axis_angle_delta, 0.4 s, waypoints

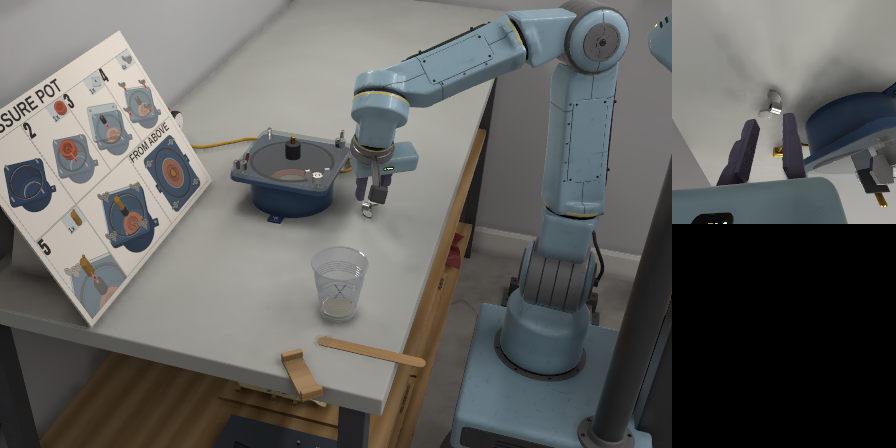R 395 60 49, 15 -19 -97, 82 58 1, 29. Camera 132 1173 732, 22 -81 -55, -96 -29 3

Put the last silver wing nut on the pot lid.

position: -0.8 0.6 0.2; rotation: 0.04 0.05 1.00 31.9; gripper: 5.1
